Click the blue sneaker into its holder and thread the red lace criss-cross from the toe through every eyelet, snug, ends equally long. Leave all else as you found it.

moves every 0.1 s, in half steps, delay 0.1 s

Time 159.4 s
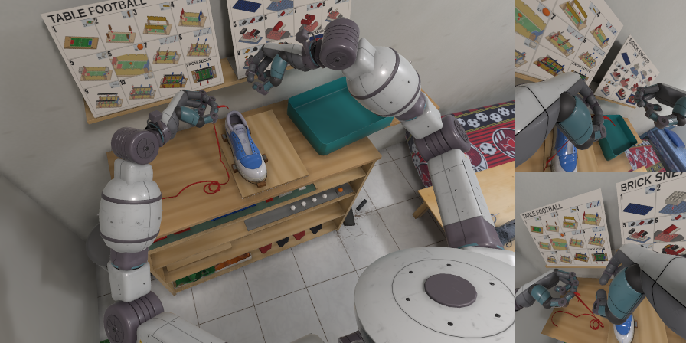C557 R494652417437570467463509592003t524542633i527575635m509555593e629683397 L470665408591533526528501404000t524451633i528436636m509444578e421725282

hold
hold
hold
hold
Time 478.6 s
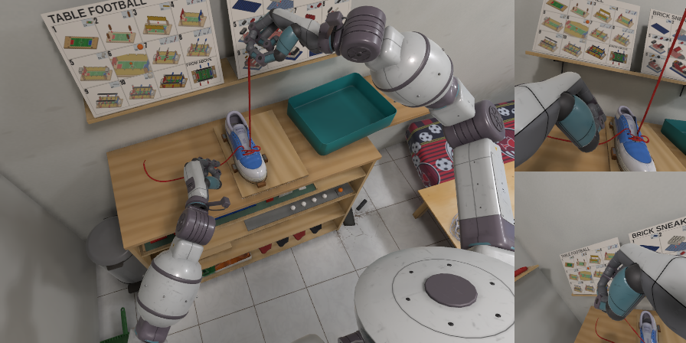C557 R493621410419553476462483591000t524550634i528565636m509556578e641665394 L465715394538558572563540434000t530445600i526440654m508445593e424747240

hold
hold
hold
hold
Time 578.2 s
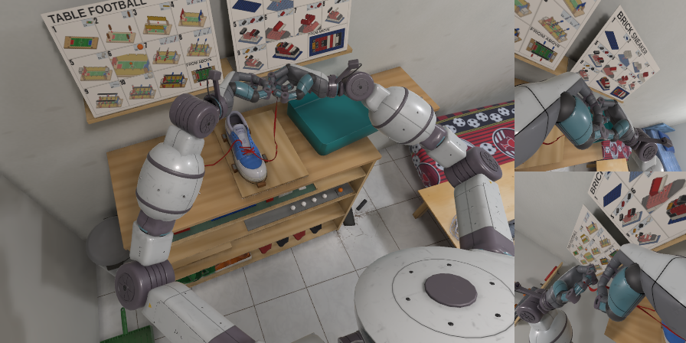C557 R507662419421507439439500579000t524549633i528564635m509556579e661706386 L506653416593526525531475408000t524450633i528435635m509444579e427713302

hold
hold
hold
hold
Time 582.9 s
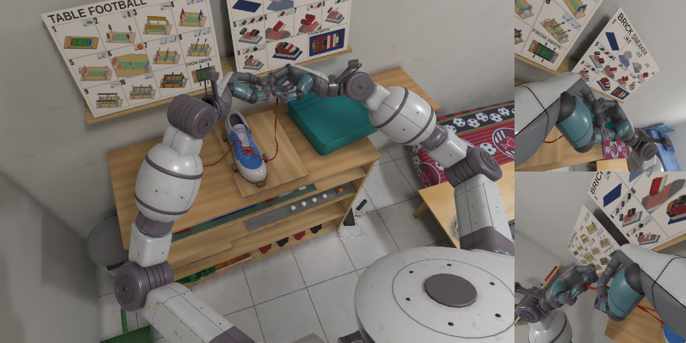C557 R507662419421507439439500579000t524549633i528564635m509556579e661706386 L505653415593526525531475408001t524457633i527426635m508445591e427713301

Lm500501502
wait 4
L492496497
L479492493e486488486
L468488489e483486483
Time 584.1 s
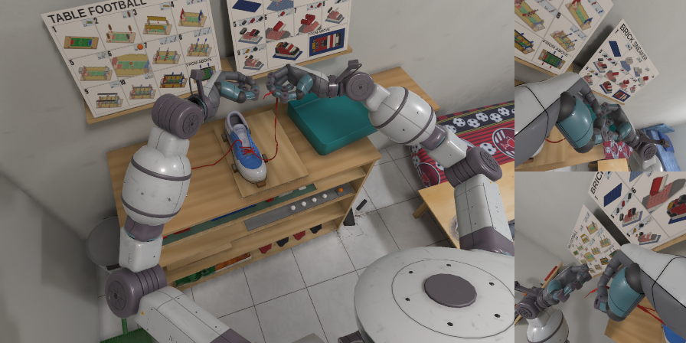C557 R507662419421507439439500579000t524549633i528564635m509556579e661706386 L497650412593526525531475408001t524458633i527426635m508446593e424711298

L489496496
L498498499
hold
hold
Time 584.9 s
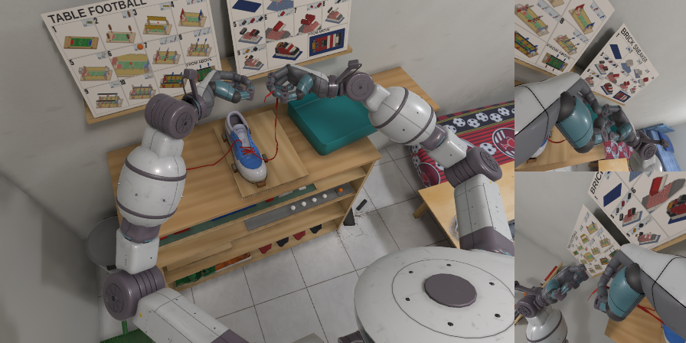C557 R507662419421507439439500579000t524549633i528564635m509556579e661706386 L495649411593526525531475408001t524458633i527426635m508446593e423710296

R498508499490504516500 L496514501519494490500t500501500i500499500
R494514498480508531500 L493528502537490479500
R491524497476510538500e490590473 L491540501546488474500
R491518497476510538500 L495534502544488473500
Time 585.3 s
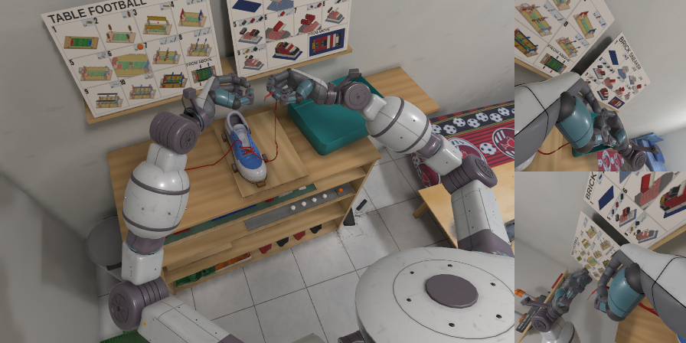C557 R507663419419491442442499581000t524549633i528564635m509556579e660713384 L494651412594513532534487407002t524458633i527425635m508446593e424719292

R494518498476508538500 L505526504530492481500
R493516495475508540500 L517518506514496490500
R493518495475510540500 L522512510
R491518495475510540500 L524512511
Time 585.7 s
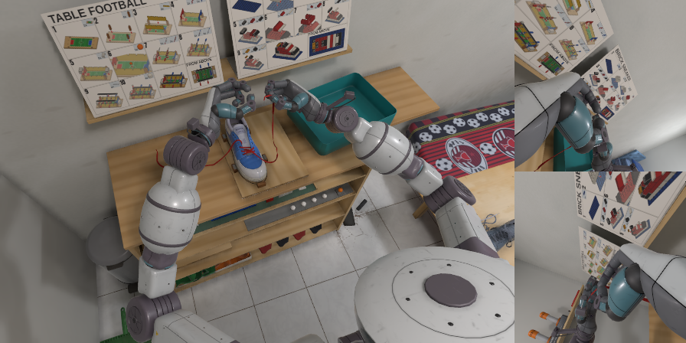C557 R505665419422461451448498585000t524549633i528564635m509556579e654734377 L495656413592497538538500408002t524458633i527425635m508446593e430736287

R489518494475508540500 L517506506
R491516497476508538500
R494510498483506524500
hold
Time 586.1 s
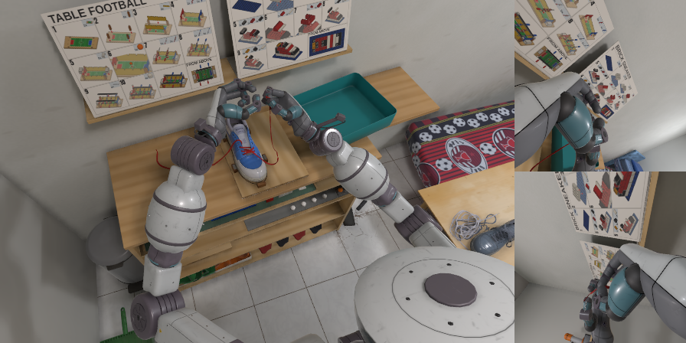C557 R503668418433435465454500589000t524549633i528564635m509556579e636760363 L498657414592496538538500408002t524458633i527425635m508446593e432738288

R503498499499500504500
hold
R498502499
hold
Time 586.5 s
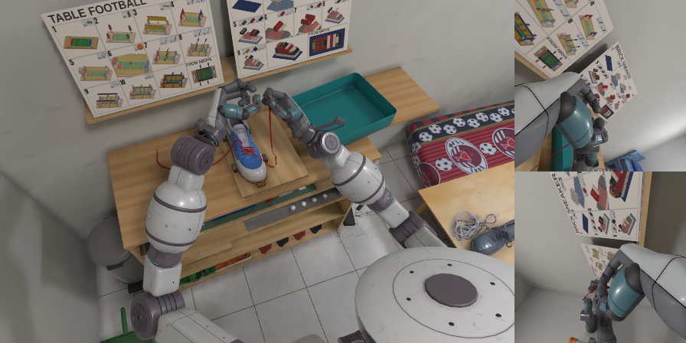C557 R504667418434433466454500589000t524549633i528564635m509556579e632764360 L498657414592496538538500408002t524458633i527425635m508446593e432738288

hold
R500500500
R500502500
hold
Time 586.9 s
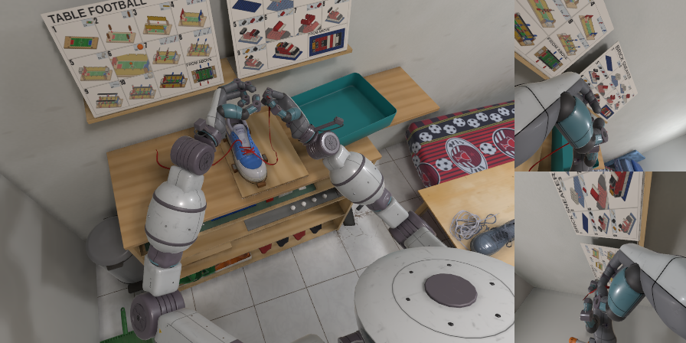C557 R503668418434433466454500589000t524549633i528564635m509556579e632764360 L498657414592496538538500408002t524458633i527425635m508446593e432738288

hold
hold
hold
hold
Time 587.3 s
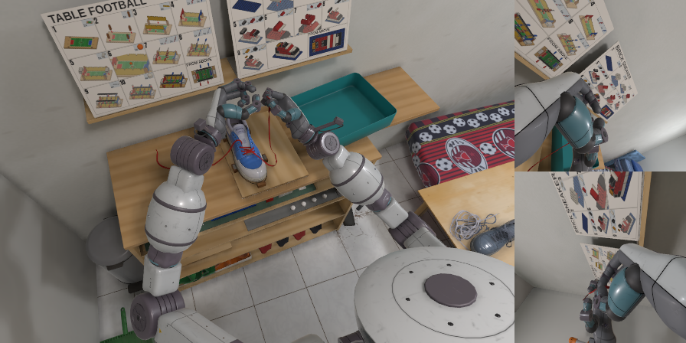C557 R503668418434433466454500589000t524549633i528564635m509556579e631764360 L498657414592496538538500408002t524458633i527425635m508446593e432738288

hold
hold
hold
hold
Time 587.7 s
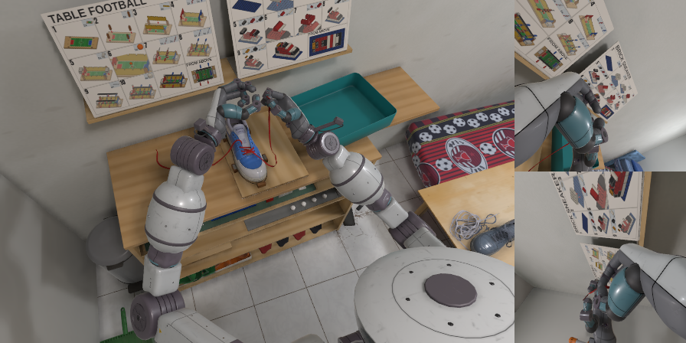C557 R503668418434433466454500589000t524549633i528564635m509556579e631764360 L498657414592496538538500408002t524458633i527425635m508446593e432738288

hold
hold
hold
hold
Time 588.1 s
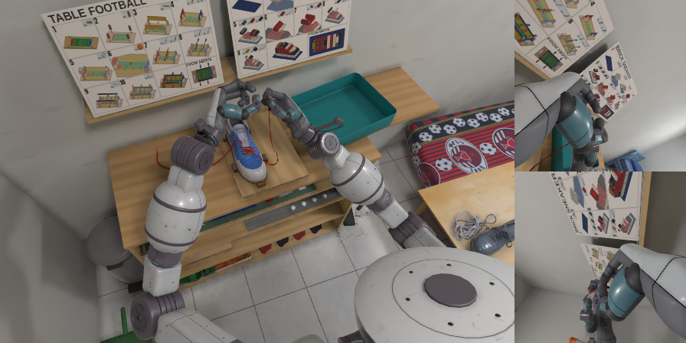C557 R503668418434433466454500589000t524549633i528564635m509556579e631764360 L498657414592496538538500408002t524458633i527425635m508446593e432738288

hold
hold
hold
hold
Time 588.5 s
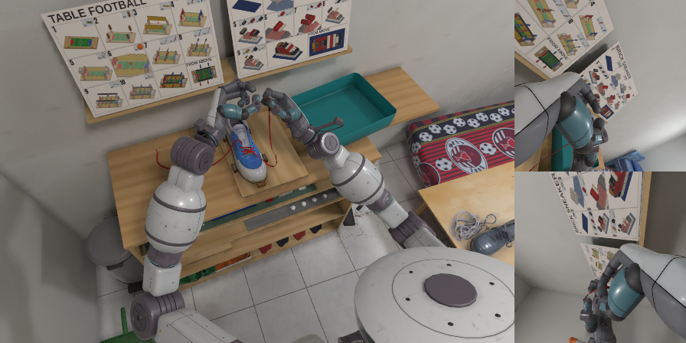C557 R503668418434433466454500589000t524549633i528564635m509556579e632764360 L498657414592496538538500408002t524458633i527425635m508446593e432738288

hold
hold
hold
hold
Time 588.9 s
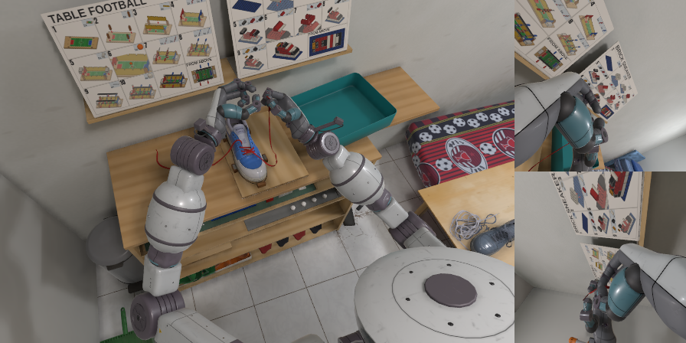C557 R503668418434433466454500589000t524549633i528564635m509556579e632764360 L498657414592496538538500408002t524458633i527425635m508446593e432738288

hold
hold
hold
hold
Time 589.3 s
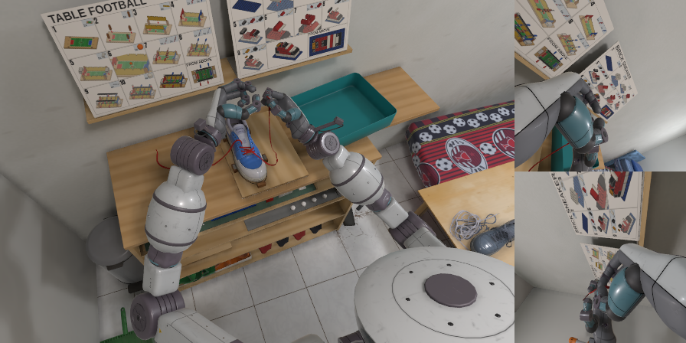C557 R503668418434433466454500589000t524549633i528564635m509556579e632764360 L498657414592496538538500408002t524458633i527425635m508446593e432738288

hold
hold
hold
hold
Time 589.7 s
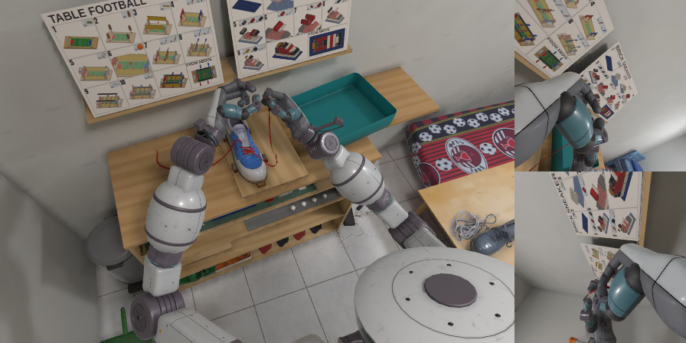C557 R503668418434433466454500589000t524549633i528564635m509556579e631764360 L498657414592496538538500408002t524458633i527425635m508446593e432738288

hold
hold
L503502497520500509500
L508504494543498517500
L511508493552498521500
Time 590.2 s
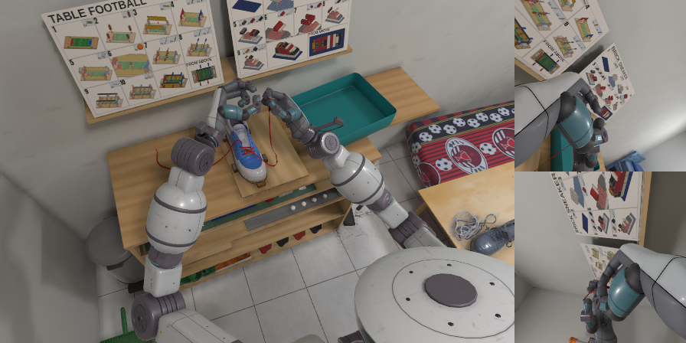C557 R504668418434433466454500589000t524549633i528564635m509556579e631764360 L498657414592497538538510408002t524458633i527425635m508446593e432739288

L513506494552500521500
L513504494550500520500
L512504496548500519500e556554516
L510504497540498514500e570560525
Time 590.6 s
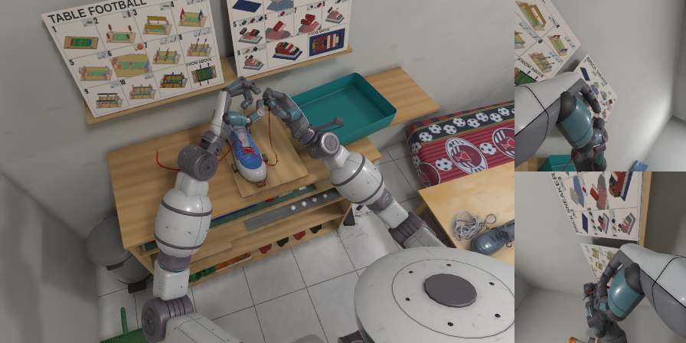C557 R503668418434433466454500589000t524549633i528564635m509556579e632764360 L501658412592498538534548419002t524458633i527425635m508446593e437746287

L513504500531500509500e565550526
L515502501517500506500e542528519
L516502504e519510513
L513498505502500501500e506500508
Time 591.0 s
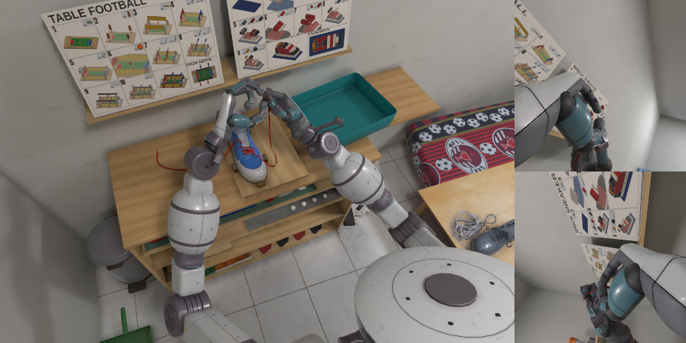C557 R503668418434433466454500589000t524549633i528564635m509556579e631764360 L503659412592497538531564430002t524458633i527425635m508446593e448756291

L513498507
L509500503
hold
hold
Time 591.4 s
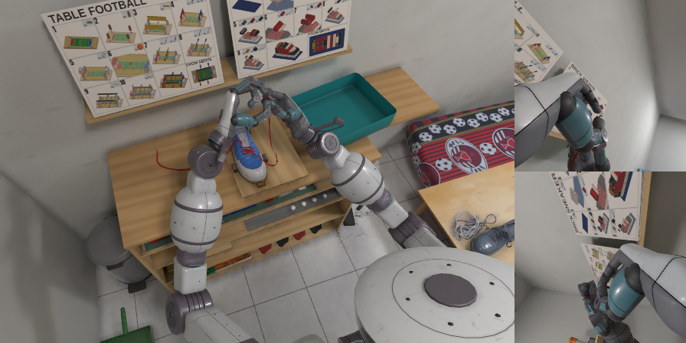C557 R503668418434433466454500589000t524549633i528564635m509556579e632764360 L505659413592497538531564430002t524458633i527425635m508446593e449756293

hold
Lt500497500i500503500
Lt500495500i500505500
hold
Lt500496500i501505500
Lt500497500i501505500
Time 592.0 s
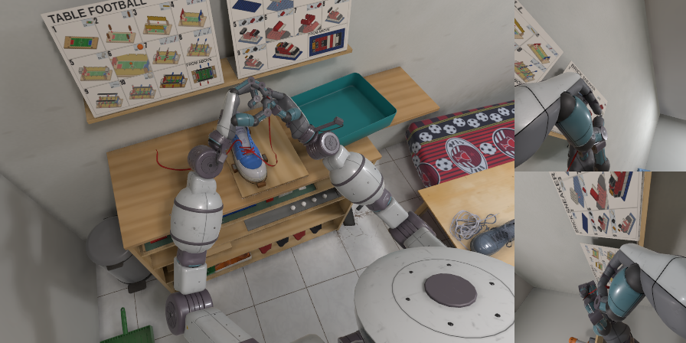C557 R503668418434433466454500589000t524549633i528564635m509556579e632764360 L505659413592497538531564430000t524454633i527429635m508446593e449756293

Lt500497500i501505500
Lt500497500
Lt500496500i500505499
Lt500496500
Lt500498499i500502499
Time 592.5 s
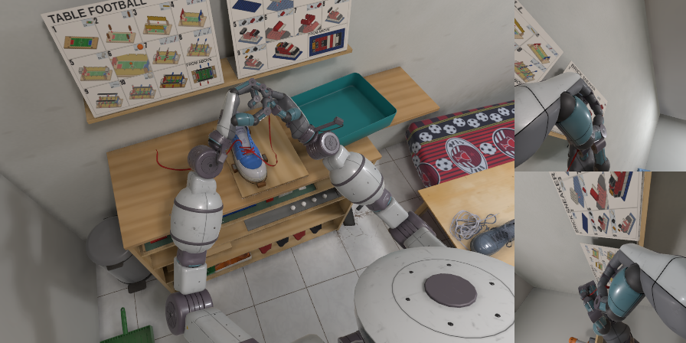C557 R503668418434433466454500589000t524549633i528564635m509556579e631764360 L505659413592497538531564430000t524451634i528434636m508446593e449756293

Lt500496497i501504497m500500499
Lt501492495i502508495m500500496
Lt501489494i502511494
Lm500500496
Lt501490495m500500496
Lm500500496
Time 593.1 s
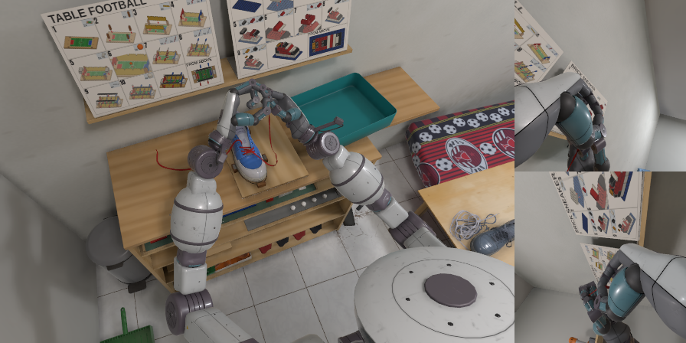C557 R503668418434433466454500589000t524549633i528564635m509556579e632764360 L505659413592497538531564430000t525451633i528435636m508446589e449756293

Lm500500496
Lm500500496
Lm500500496
Lm500500496
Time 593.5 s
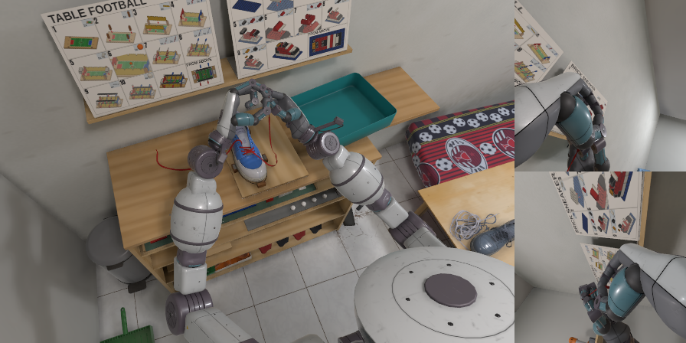C557 R503668418434433466454500589000t524549633i528564635m509556579e632764360 L505659413592497538531564430000t525451634i528435636m508446584e449756293

Lm500500497
Lm500499497
R500500500501500498500 L500500500497500501500t501489494
R500496500505498491500 L499496502484496503500i502511493m500499499e456466486
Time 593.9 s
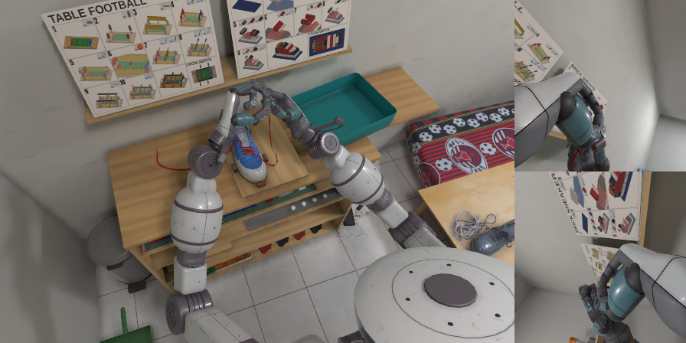C557 R503668418434433466454500589000t524549633i528564635m509556579e632764360 L505659413592497538531564430000t525451634i528435636m509446580e449756293

R502494501510496484500 L499494502469492504500e434444483
R504492501514496479500 L498490499462488505500
R506494502515496476500 L500490500453488507500
R508492503519494471500 L499488504444488508500
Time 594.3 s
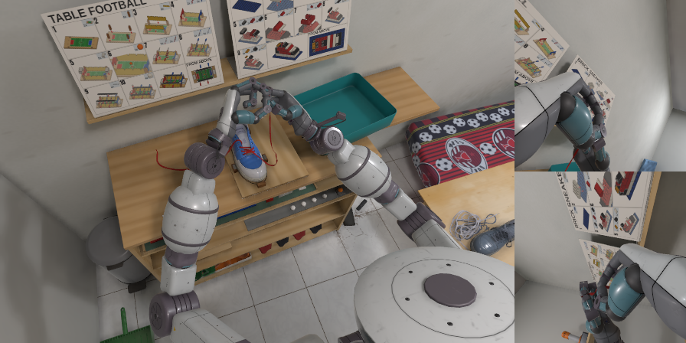C557 R503667418429442461452499588000t524549633i528564635m509556579e640756366 L506658414591506542533551421000t525451633i528435636m508445579e439747290

R509492505520494469500 L496488505438490507500
R509490505520494467500e567386550 L496488505436492507500
R507490505520494467500e558386544 L495488507434496506500
R507490505522494468500e549392537 L497490508434500506500
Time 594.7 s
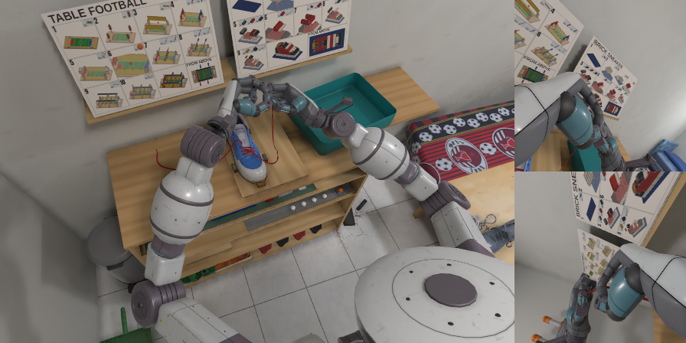C557 R504667418421463451448498585000t524549633i528564635m509556579e653736377 L505657415587528540537516409000t525451633i528435636m508445579e431730296

R507492505522494468500e538400531 L497492508437506505500
R507490505520494467500e529406525 L499494508437510505500
R505490504520494467500 L499496510437512505500
R506488502520494467500 L499496510439514506500
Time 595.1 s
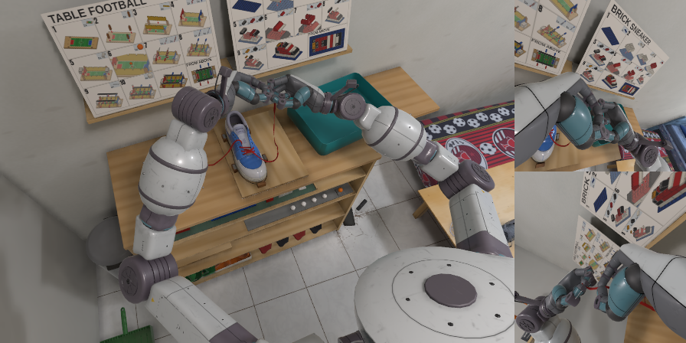C557 R506666419418489444444498583000t524549633i528564635m509556579e661716383 L505657415588544520534474410000t525451633i528435636m508445579e430709307

R506490502520494467500 L499500508439520504500
R507490505520494467500 L501498509444522503500
R503494503514496478500 L502498507463516504500
hold
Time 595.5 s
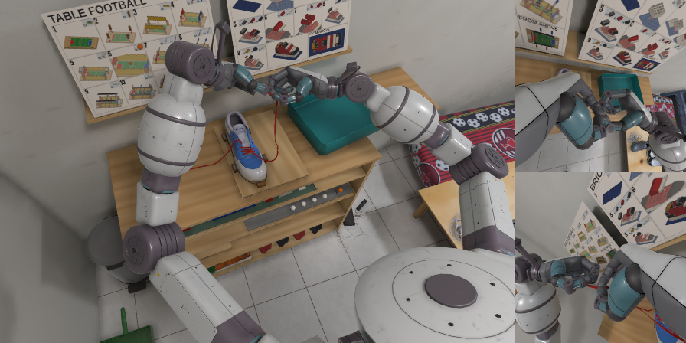C557 R507665419421516440440500580000t524549633i528564635m509556579e662701387 L505656416587547488523438425000t525451633i528435636m508445579e437691321

L498500499497500501500
hold
hold
hold
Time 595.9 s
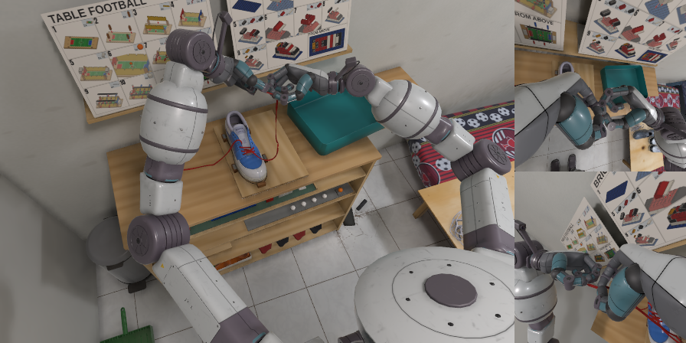C557 R507665419422521440439500579000t524549633i528564635m509556579e662698387 L505656416586547482522433429000t525451633i528435636m508445579e439688323

R502500501
R502500501
hold
hold
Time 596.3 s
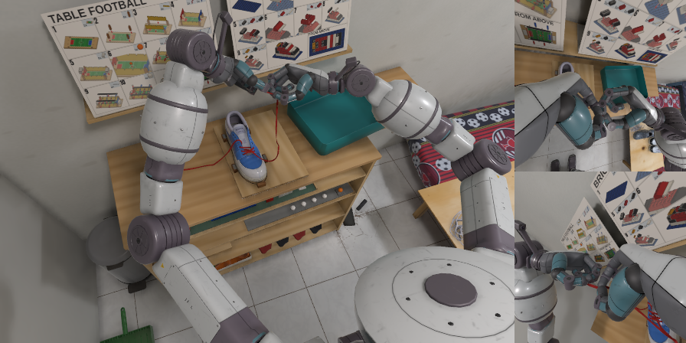C557 R508665420422521440439500579000t524549633i528564635m509556579e662698387 L505656416586547482522433429000t525451633i528435636m508445579e439688323

Lt501490494i502510494m500500501
Lt501496497i501503497m500501505
Lt500504499i500494499m500502509
Lt500507500i499491500m500501508
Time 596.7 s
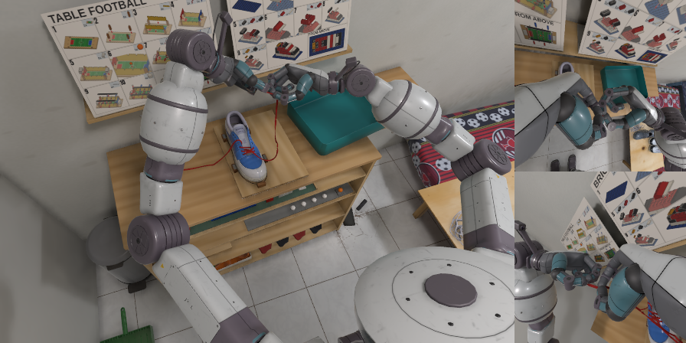C557 R507665420422521440439500579000t524549633i528564635m509556579e662698387 L505656416586547482522433429000t524451633i528435636m508445580e439688323

Lt500508500i499491500m500500508
Lt500505501m500499506
Li500499500
hold
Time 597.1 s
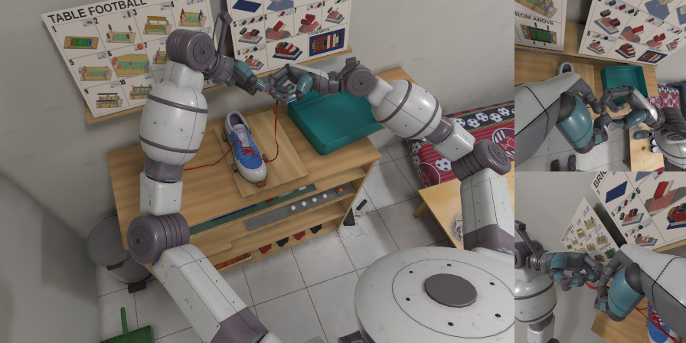C557 R507665420422521440439500579000t524549633i528564635m509556579e662699387 L505656416586547482522433429002t524458633i527425635m509446591e439688323

hold
Lt500499500
hold
hold
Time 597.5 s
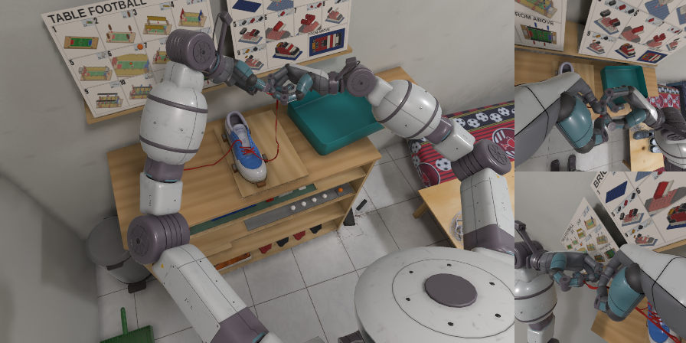C557 R508665420422521440439500579000t524549633i528564635m509556579e662699387 L505656416586547482522433429002t524458634i527426635m508446593e439688323

hold
hold
hold
hold
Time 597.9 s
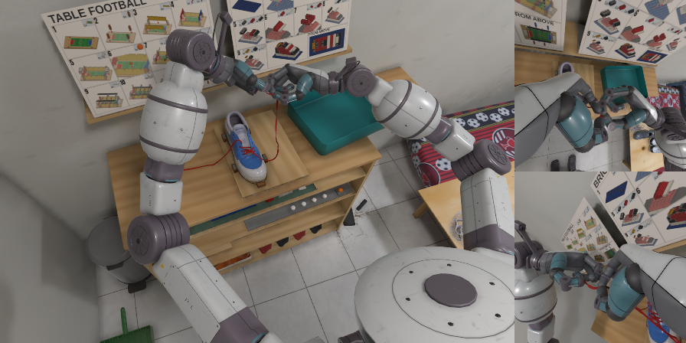C557 R508665420422521440439500579000t524549633i528564635m509556579e662699387 L505656416586547482522433429002t524458634i527426635m508446593e439688323

hold
hold
hold
hold
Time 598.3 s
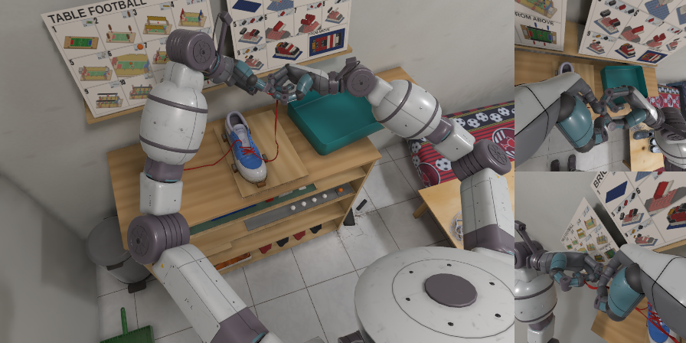C557 R508665420422521440439500579000t524549633i528564635m509556579e662699387 L505656416586547482522433429002t524458634i527426635m508446593e439688323

hold
hold
L487492500
L474486501
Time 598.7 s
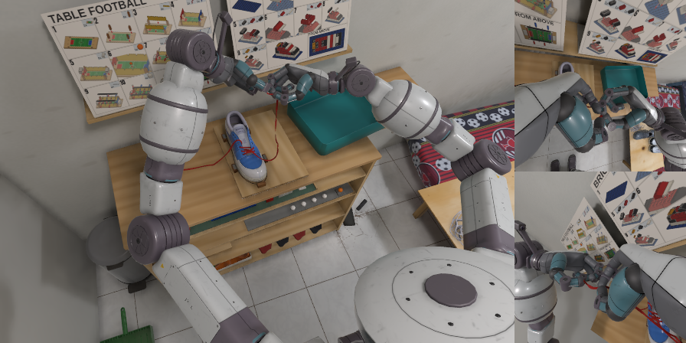C557 R508665420422521440439500579000t524549633i528564635m509556579e662699387 L505656416586547482522433429002t524458634i527426635m508446593e439688323

L467480499e483470488
L467480499e477462481
L467480497e481468482
R500498500 L474484497
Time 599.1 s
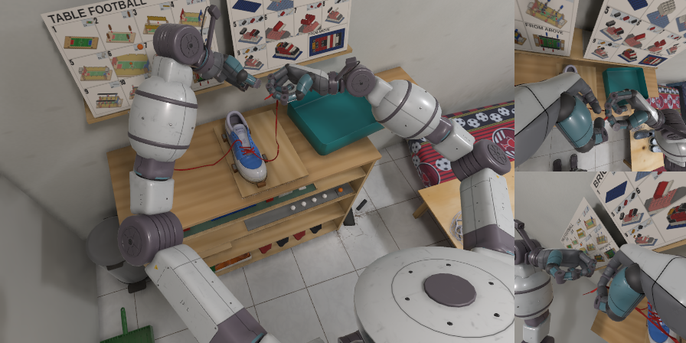C557 R507665420422521440439500579000t524549633i528564635m509556579e662699387 L498652416586547482522433429002t524458634i527426635m508446593e436683321

L484490498
hold
hold
L500500500
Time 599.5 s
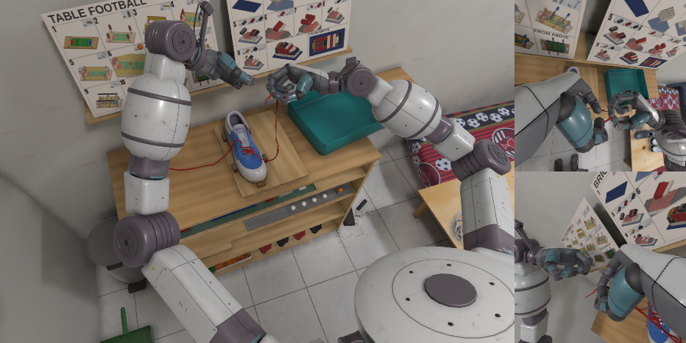C557 R508665420422521440439500579000t524549633i528564635m509556579e662699387 L495650416586547482522433429002t524458634i527426635m508446593e435680319

R500500500
hold
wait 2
R514500507514502486500
R528498512527506472500e523436500
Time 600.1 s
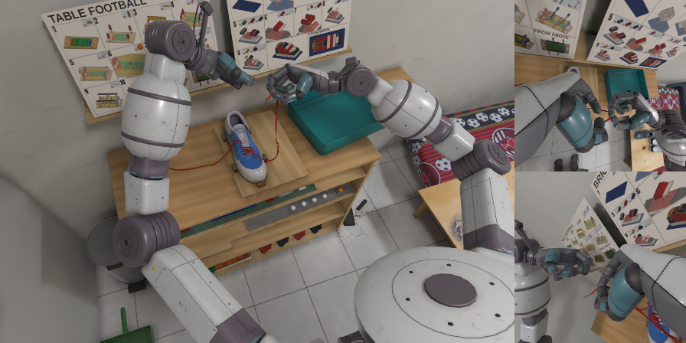C557 R508665420422521440439500579000t524549633i528564635m509556579e662699387 L495650416586547482522433429002t524458634i527426635m508446593e435680319

R534494517534508465500e526424499
R535498515534506463500e520428499
R534500517534506463500e511434500
R532500518534506463500e509438499
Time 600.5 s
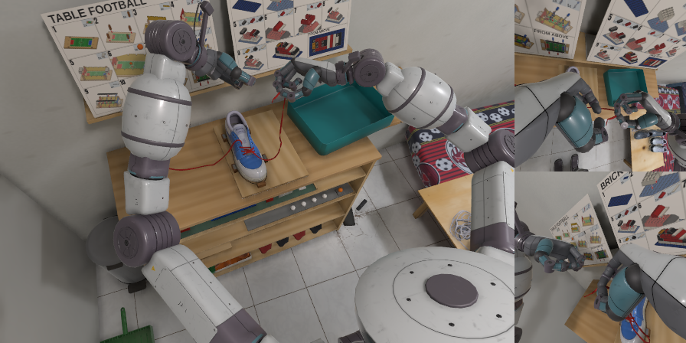C557 R514666423428549451442496581000t524549633i528564635m509556579e666685387 L495650416586547482522433429002t524458634i527426635m508446593e435680319

R530502517534508463500e503442499
R531500515534508463500e501444498
R529498513534506465500e501450498
R528502510531506467500e496454499
